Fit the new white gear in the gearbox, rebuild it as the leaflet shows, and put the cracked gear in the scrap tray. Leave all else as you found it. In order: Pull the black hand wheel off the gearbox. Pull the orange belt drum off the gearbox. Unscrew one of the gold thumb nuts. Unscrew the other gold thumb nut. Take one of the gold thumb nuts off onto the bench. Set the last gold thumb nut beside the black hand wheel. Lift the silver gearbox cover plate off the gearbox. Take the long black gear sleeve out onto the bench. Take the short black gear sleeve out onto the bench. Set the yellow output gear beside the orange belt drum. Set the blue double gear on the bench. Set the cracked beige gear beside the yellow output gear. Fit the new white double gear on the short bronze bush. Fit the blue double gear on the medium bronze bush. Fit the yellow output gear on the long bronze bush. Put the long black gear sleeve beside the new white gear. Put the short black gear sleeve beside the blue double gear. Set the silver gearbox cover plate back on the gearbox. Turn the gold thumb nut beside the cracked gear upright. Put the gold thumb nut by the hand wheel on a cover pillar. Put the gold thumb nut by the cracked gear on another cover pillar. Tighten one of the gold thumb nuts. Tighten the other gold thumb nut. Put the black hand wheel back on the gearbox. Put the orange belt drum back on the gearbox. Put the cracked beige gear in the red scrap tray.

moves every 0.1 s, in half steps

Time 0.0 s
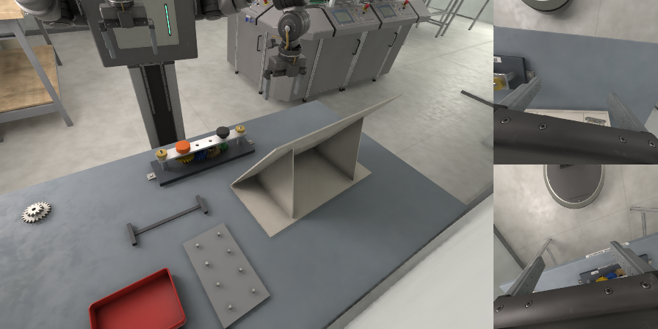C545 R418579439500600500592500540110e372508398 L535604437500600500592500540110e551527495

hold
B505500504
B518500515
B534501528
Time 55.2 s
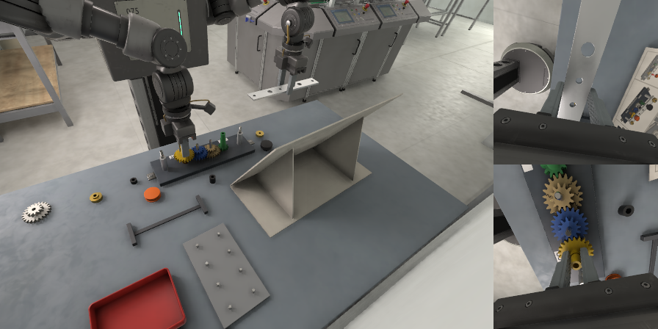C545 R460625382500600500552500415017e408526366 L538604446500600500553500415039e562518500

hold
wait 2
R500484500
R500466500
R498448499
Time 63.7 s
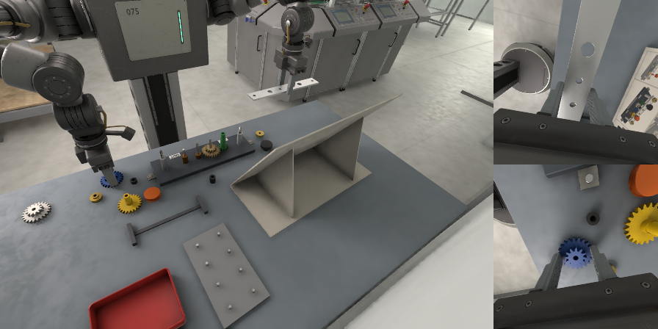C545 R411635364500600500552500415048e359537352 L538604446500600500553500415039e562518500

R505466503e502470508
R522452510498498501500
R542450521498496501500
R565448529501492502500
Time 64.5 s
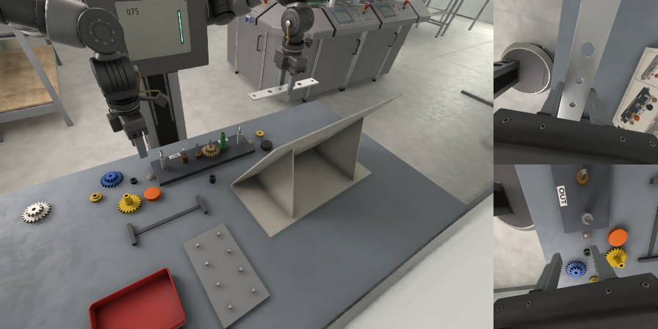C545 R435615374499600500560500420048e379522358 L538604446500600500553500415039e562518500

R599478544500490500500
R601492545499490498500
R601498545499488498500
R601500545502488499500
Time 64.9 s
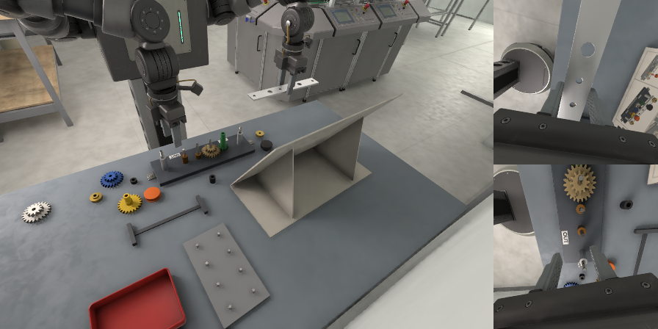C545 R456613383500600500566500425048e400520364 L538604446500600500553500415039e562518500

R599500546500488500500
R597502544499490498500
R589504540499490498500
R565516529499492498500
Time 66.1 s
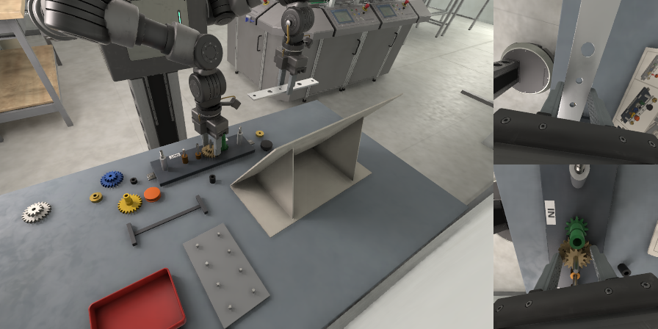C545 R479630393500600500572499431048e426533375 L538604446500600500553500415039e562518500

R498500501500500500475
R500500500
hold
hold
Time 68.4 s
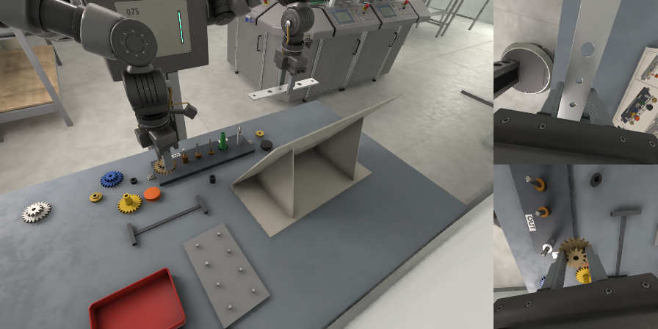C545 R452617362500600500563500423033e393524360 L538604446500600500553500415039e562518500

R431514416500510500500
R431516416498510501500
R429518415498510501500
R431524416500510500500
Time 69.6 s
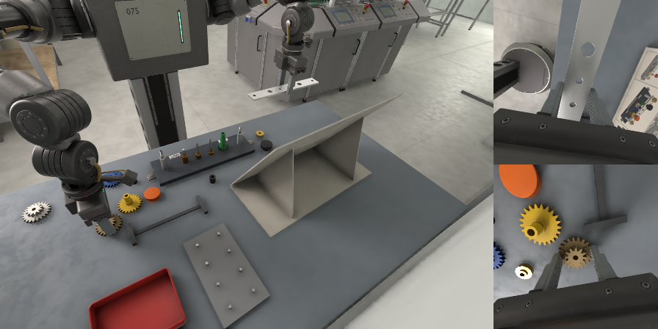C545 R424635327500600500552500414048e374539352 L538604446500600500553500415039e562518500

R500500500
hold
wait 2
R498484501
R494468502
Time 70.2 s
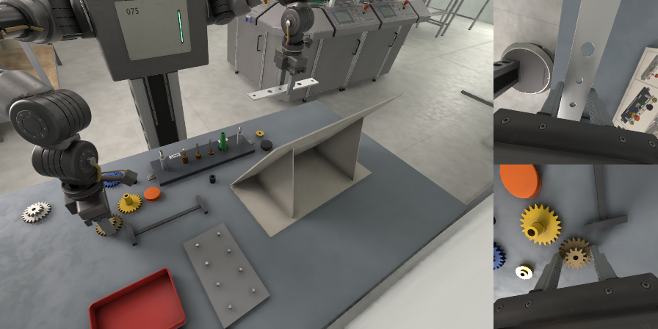C545 R424634327500600500552500415048e374538352 L538604446500600500553500415039e562518500

R476464503
R454470506499500498505
R423478508
R403482510500500500500
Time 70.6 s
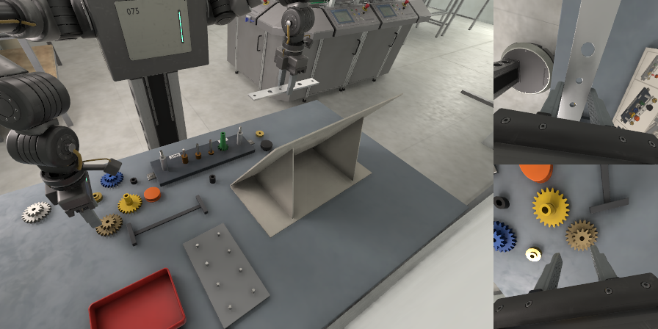C545 R415628328501600499552499415053e363534353 L538604446500600500553500415039e562518500

R391484514
R389484514
R389484514
R391486514e401494532
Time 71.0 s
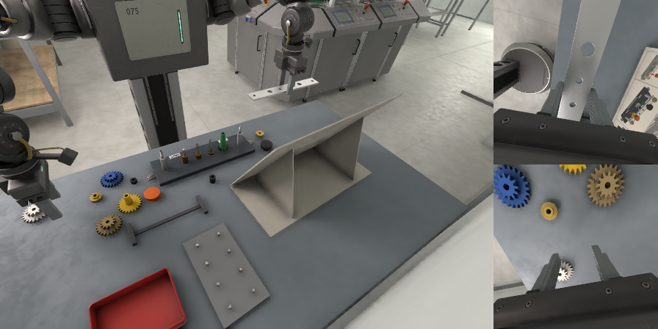C545 R393625331501600499552499415053e341533356 L538604446500600500553500415039e562518500

R405492512501500502503e417500529
R428498509e436506523
R457512504e464514511
R480524502e486514502
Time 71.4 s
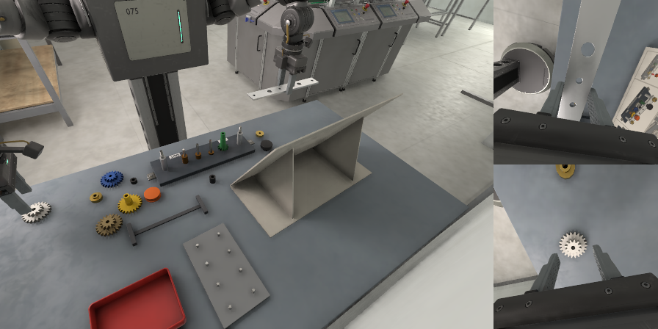C545 R377625333500600500552499415056e327534361 L538604446500600500553500415039e562518500

R494520500500500500496e498510499
hold
R501500502500500500500
hold
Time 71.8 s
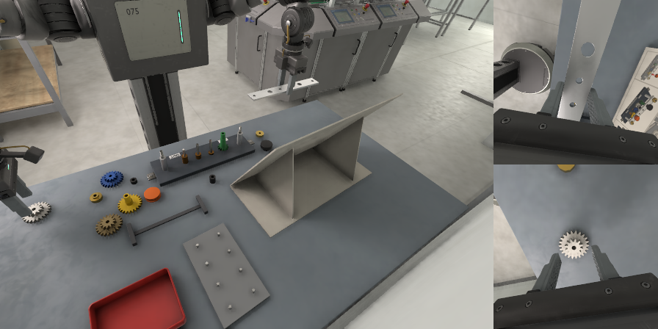C545 R376627333500600500552500415052e327535361 L538604446500600500553500415039e562518500

hold
hold
hold
R501514502500514500496
R499528504500528500500
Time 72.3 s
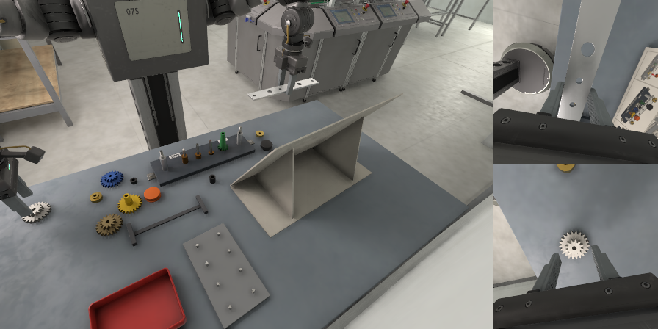C545 R377628333500600500549500413052e327536361 L538604446500600500553500415039e562518500

R499538504500524500500
R499538502e500532494
R500526500e496530495
R500510500e496514499
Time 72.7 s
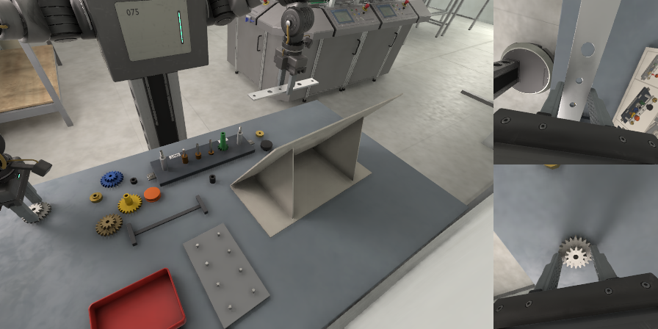C545 R377635334500600500540500408048e327542360 L538604446500600500553500415039e562518500

hold
R499498502500500500475
hold
R500500500
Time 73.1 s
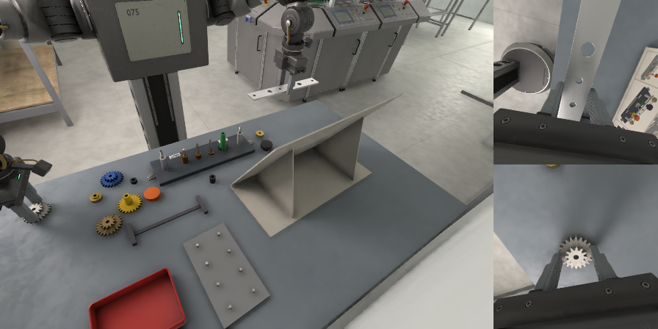C545 R376635334500600500540500408044e327542360 L538604446500600500553500415039e561518500

hold
hold
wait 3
R502484501
R511470507
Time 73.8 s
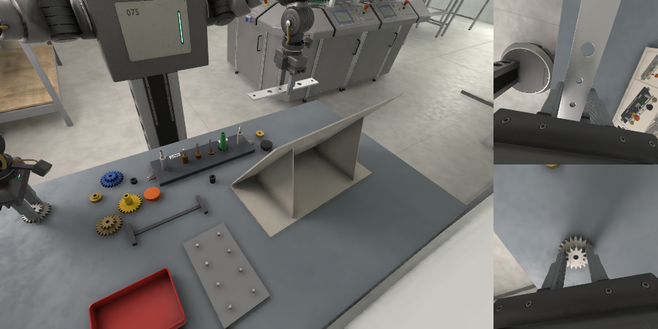C545 R377634334500600500540500408033e327541360 L538604446500600500553500415039e561518500

R533462519
R558466535500498500500
R581468547500496500500
R593470554
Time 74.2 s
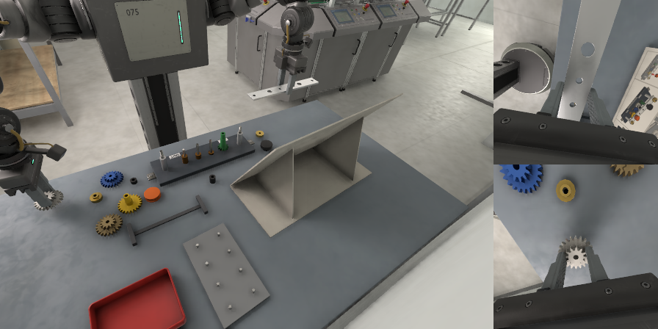C545 R387627340500600499541499409033e333537358 L538604446500600500553500415039e561518500

R596470557502496499500e576466483
R596468557502496499500
R596468557500496500500
R597470559500496500500
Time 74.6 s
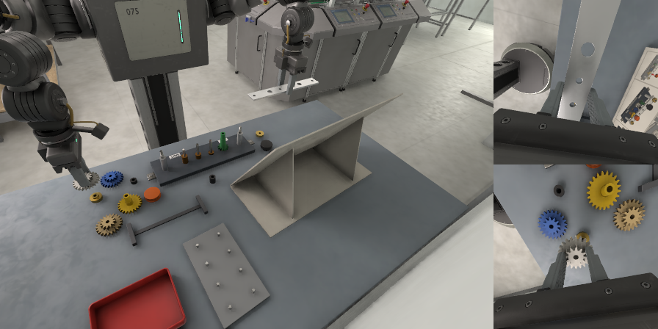C545 R407621352500600500543500410033e350530355 L538604446500600500553500415039e562518500

R597468559
R596468557502496499500e593468505
R596470557502496499500e598468513
R596470557500496500500
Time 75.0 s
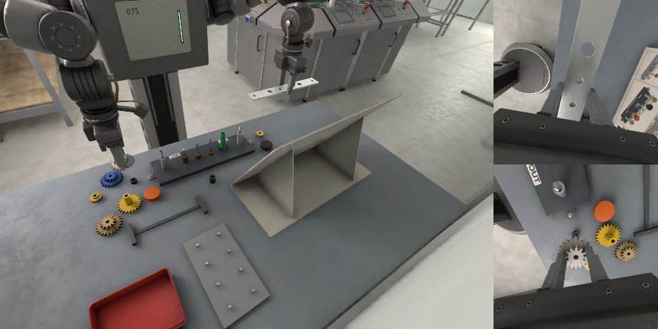C545 R427615363500600500546500411033e371524356 L538604446500600500553500415039e562518500

R596476557499496498500
R601482558499496498500
R601492558500496500500
R599500558500496500500
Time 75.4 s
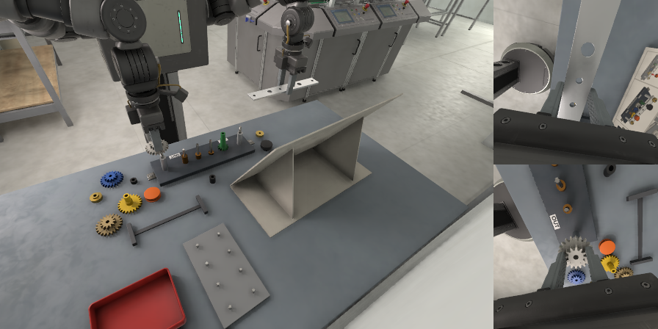C545 R448611375500600500548500412033e392521361 L538604446500600500553500415039e561518500

R599508560500496500500
R597512559501494498500e599506544
R596512557
R589514553499496498500
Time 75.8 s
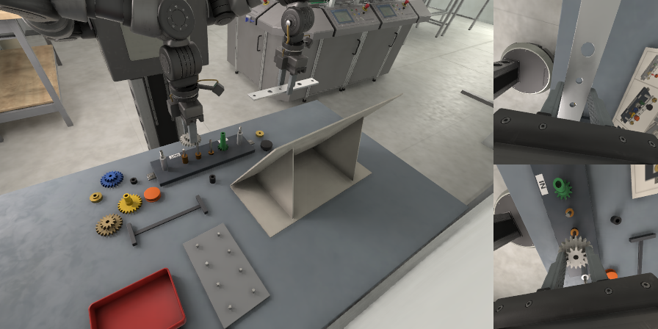C545 R466613386500600500551500414033e413523370 L538604446500600500553500415039e562518500

R569514542
R543512527
R520512511
R504514501
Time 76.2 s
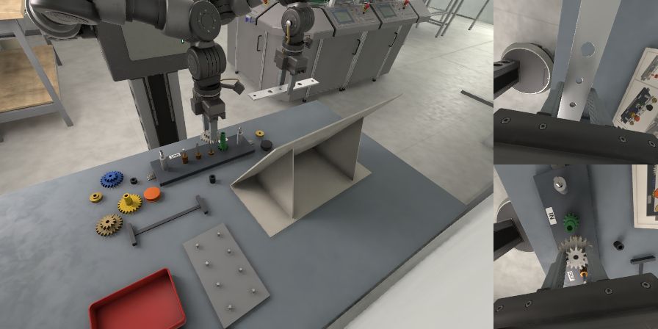C545 R479616393500600500552500414033e423525376 L538604446500600500553500415039e562518500

R499516498
R500516500
R500512500
R498504501
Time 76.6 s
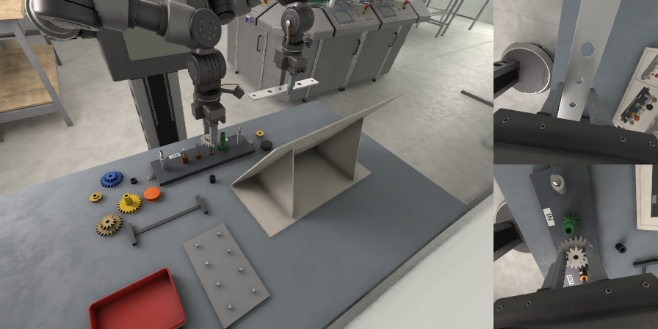C545 R479619393500600500551500414033e424528375 L538604446500600500553500415039e562518500

hold
hold
hold
R500514500500496500500
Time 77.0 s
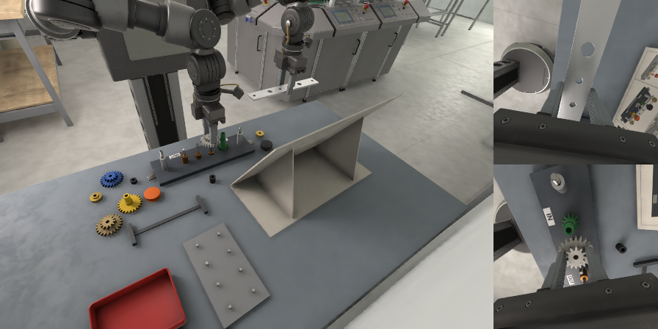C545 R478619393500600500552500414033e424528375 L538604446500600500553500415039e562518500

R500530500500492500500
R500544500500488500500
R500546500500488500500
R500540500
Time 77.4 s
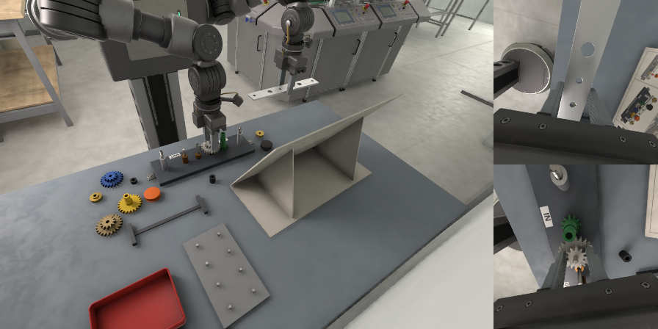C545 R479627393500600500558500418033e425533375 L538604446500600500553500415039e562518500

R500528500
hold
R500504500
hold
hold
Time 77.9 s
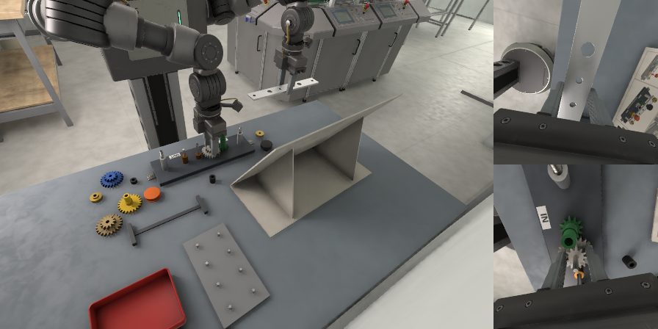C545 R479630393500600500558500419033e426535374 L538604446500600500553500415039e562518500

R500502500500500500515
hold
hold
hold
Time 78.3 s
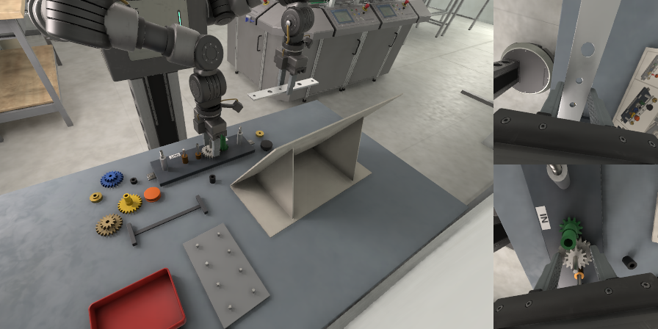C545 R479631393500600500558500419048e426535374 L538604446500600500553500415039e562518500

R498490501
R498474501
R498454501
R498432501
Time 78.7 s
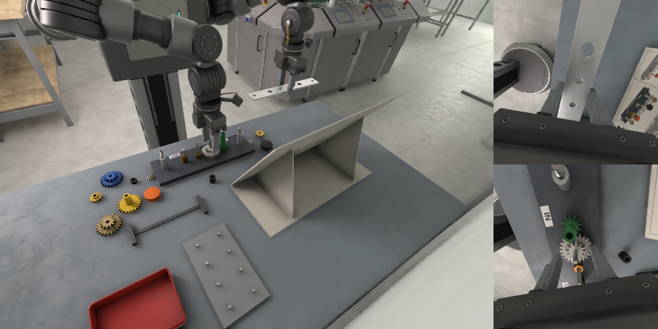C545 R479624393500600500558500419048e425532375 L538604446500600500553500415039e562518500

R493428498
R483442493
R464466484500502500504
R439484472
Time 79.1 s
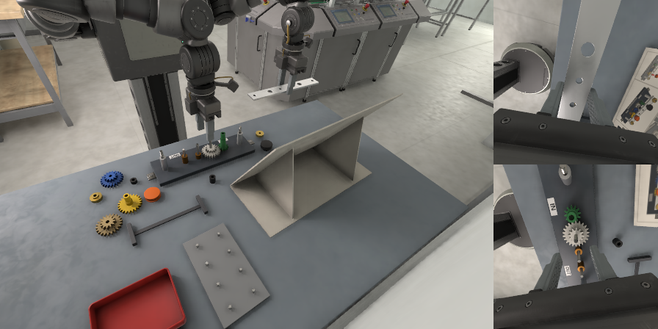C545 R474614391500600499558499418052e420524374 L538604446500600500553500415039e562518500

R418494462500502500500
R406498459
R402500458501504502500e410490458
R401500456501504502500
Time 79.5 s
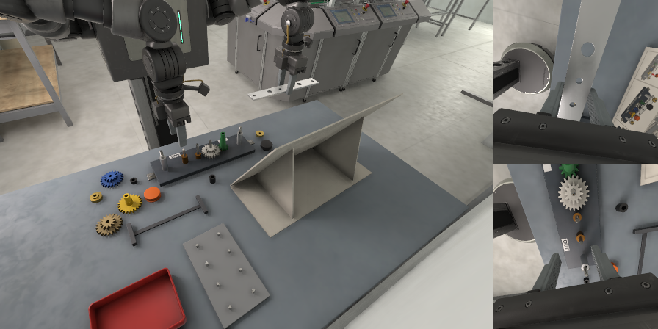C545 R455614383500600500556500417052e403522365 L538604446500600500553500415039e562518500

R402500458500504500500
R401502456500504500500
R401510456
R404518458501502502500
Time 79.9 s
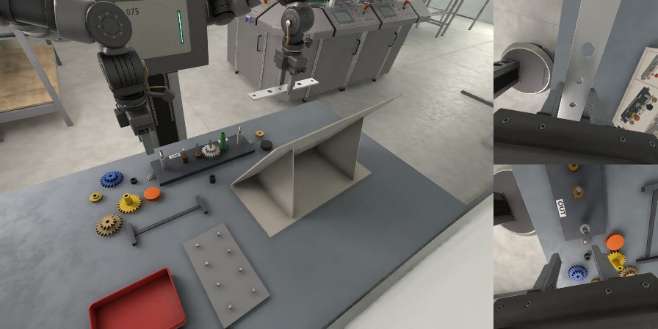C545 R435615374501600500554499416052e382523358 L538604446500600500553500415039e562518500

R406526459501504502500e407516482
R406532459
R414534463500502500500
R426534468500502500500
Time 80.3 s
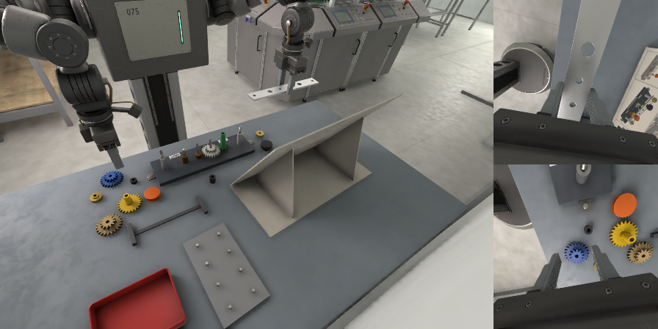C545 R416621366501600500553500415052e363528355 L538604446500600500553500415039e562518500

R448532478
R473532487
R493526496
R500514500
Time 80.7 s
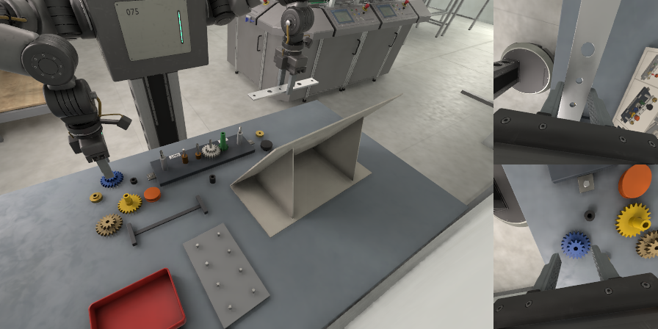C545 R411627364500600500552500415052e356533353 L538604446500600500553500415039e562518500

R500504500
hold
hold
R500514500500500500497
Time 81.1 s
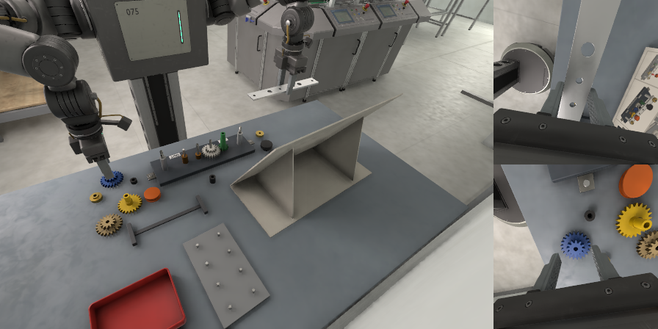C545 R411627364500600500552500415052e357534353 L538604446500600500553500415039e562518500

R498530501500500500496
R498540501500500500506
R498536499
R498522501
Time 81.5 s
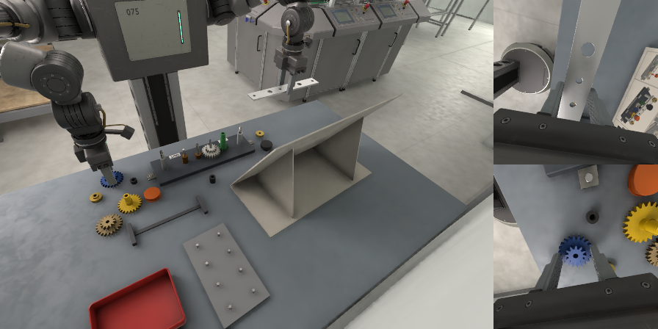C545 R411635363500600500552500415048e358538352 L538604446500600500553500415039e562518500

hold
hold
R500500500500500500475
hold
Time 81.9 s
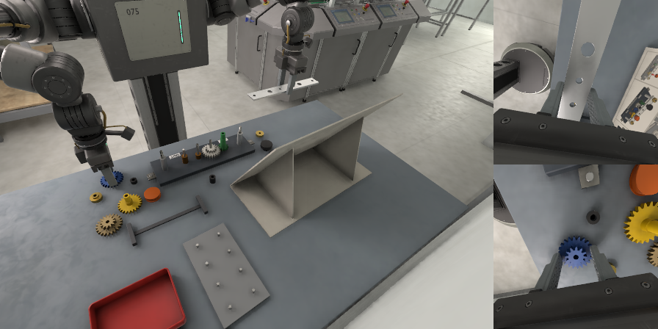C545 R411635364500600500552500415048e358539352 L538604446500600500553500415039e562518500

hold
hold
hold
hold
R502482501e501480504
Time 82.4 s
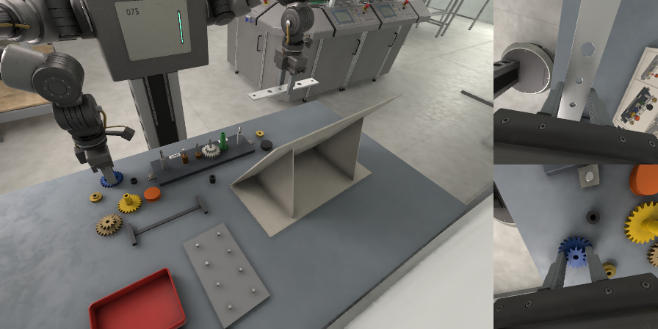C545 R411635364500600500552500415033e358539352 L538604446500600500553500415039e562518500

R509466503
R531452514
R553446524
R572440531
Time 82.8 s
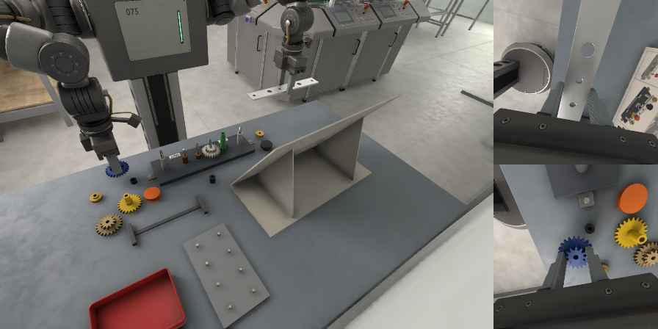C545 R418625367500600500552500415033e363532353 L538604446500600500553500415039e562518500

R584440536
R588440536
R589442538e585454527
R591456540e588462530
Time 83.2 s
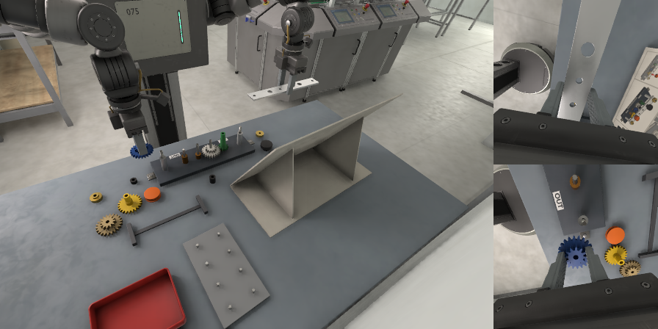C545 R436613374500600500552500415033e379523357 L538604446500600500553500415039e562518500

R598474542
R602492542
R602504541
R597514540
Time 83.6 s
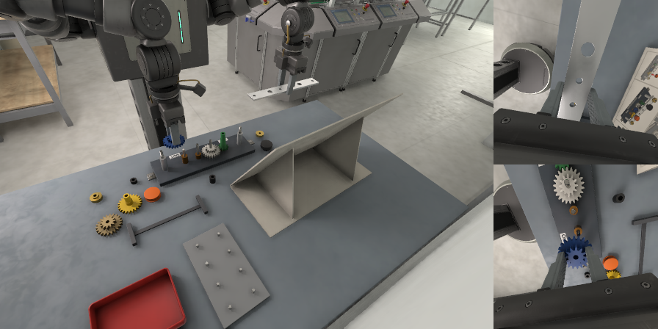C545 R455612381500600500552500415033e400521364 L538604446500600500553500415039e562518500

R588518536
R562518527
R539516518
R516514506
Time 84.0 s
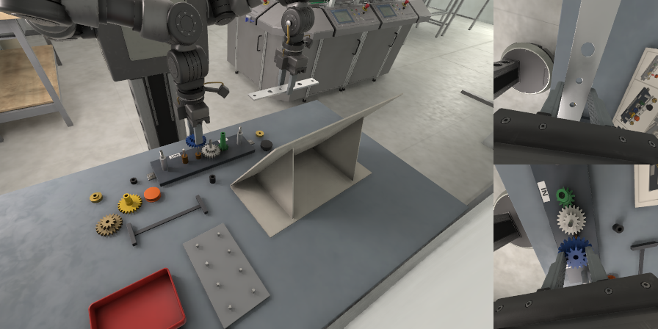C545 R469616388500600500552500415033e414525369 L538604446500600500553500415039e562518500

R504514501
R498516499
R498516501
R500512500
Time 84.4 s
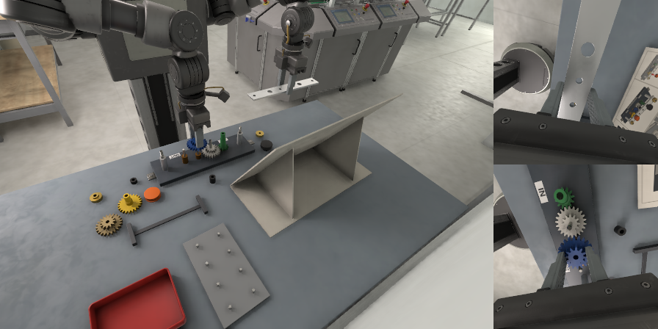C545 R469619388500600500552500415033e415527369 L538604446500600500553500415039e562518500

R500504500
hold
hold
R500498500500502500500
R500502500500500500500
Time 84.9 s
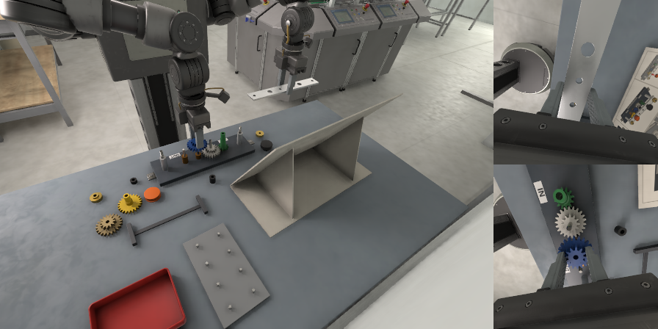C545 R469619387500600500552500414033e415528369 L538604446500600500553500415039e562518500

R500512500500496500500
R500524500500492500500
R500532500500490500500
R500534500500490500500
